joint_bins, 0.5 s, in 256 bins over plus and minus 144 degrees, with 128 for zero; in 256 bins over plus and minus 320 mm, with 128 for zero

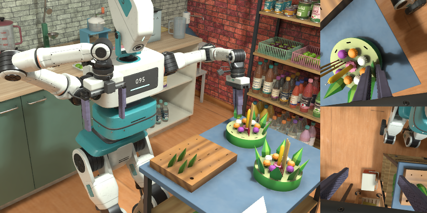R joints -12 124 49 116 -44 100 -131, 303 -277 1107, 0 0 -100, 0 100 0, 128. L joints 121 98 -104 123 -86 92 -84, 357 419 936, 23 -8 -97, -91 33 -25, 12. Torso joints 293. Base. Camera 1262 -897 1752, -66 60 -46, 66 75 3

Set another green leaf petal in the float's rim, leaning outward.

128 128 128 128 128 128 128 255 125 129 126 129 126 124 128 0 128 128 128 128
